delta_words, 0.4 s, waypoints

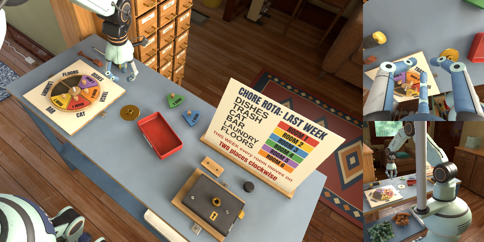R -157 626 610, -2 100 0, 4 0 -100, 33, tips 0 -24 147, 21 12 146, -21 12 147. Base. Camera 724, 7 83 56, 100 -8 0

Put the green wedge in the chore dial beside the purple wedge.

R right 151 down 12 near 14 cw 17t500500500i500500500m500500500
